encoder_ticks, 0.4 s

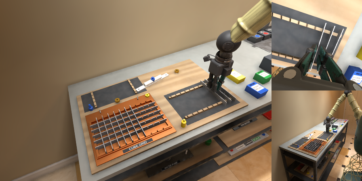R joints 159 34 -12 127 -51 -33 43, 536 -441 932, 1 1 -100, -37 -93 -1, 13. Torso joints 618. Base. Camera 340 216 1490, 57 -47 -68, -69 -71 -9
3852,2430,1914,3492,1465,1674,2533,13,618,0,0,2048

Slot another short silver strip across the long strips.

3846,2426,1911,3491,1461,1680,2535,13,618,0,0,2048
